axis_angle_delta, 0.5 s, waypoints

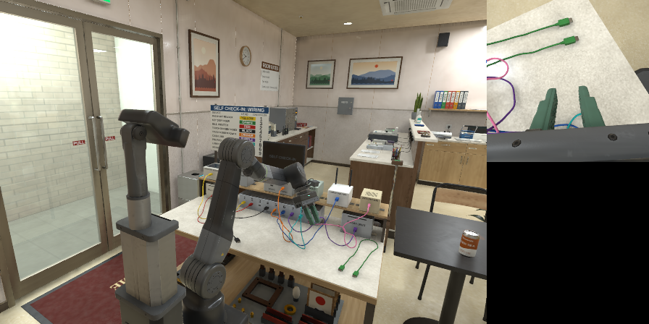R 503 -245 144, -20 -52 -83, -93 36 0, 27. Base. Camera -555 -516 656, 83 50 -24, 51 -86 2

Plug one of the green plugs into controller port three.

position: -5.0 -6.8 -2.2; rotation: 0.05 -0.04 -1.00 35.0
